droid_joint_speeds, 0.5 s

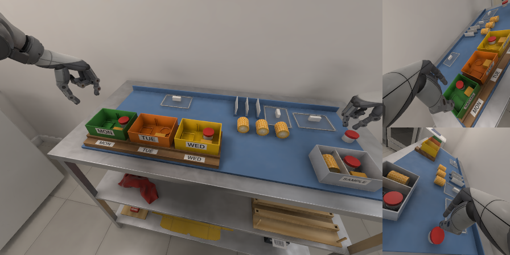R joints 40 83 -25 76 117 -83 -59, 588 -582 90, 0 0 -100, 49 87 0, 4, tips 16 36 134, 17 65 136, 7 47 80, -11 44 72. L joints 84 94 -69 122 100 -55 15, 585 324 215, 0 0 -100, -82 58 0, 28, tips 14 -20 134, 16 -82 135, 7 -47 80, -11 -44 71. Torso joints 629. Base. Head 0 42. Camera 138 -1 484, 74 0 -67, 0 -100 0

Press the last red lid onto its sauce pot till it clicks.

[0.01, -0.05, 0.01, -0.21, -0.04, -0.05, -0.11, 0.96, 0.000, 0.000, 0.000, 0.000, 0.000, 0.000, 0.000, 0.000, 0.000, 0.000, 0.000, 0.000, 0.00, 0.00, 0.00, 0.00, 0.00, 0.00, 0.00, 0.73, 0.000, 0.000, 0.000, 0.000, 0.000, 0.000, 0.000, 0.000, 0.000, 0.000, 0.000, 0.000, 0.000, 0.000, 0.000, 0.000, 0.00, 0.00]
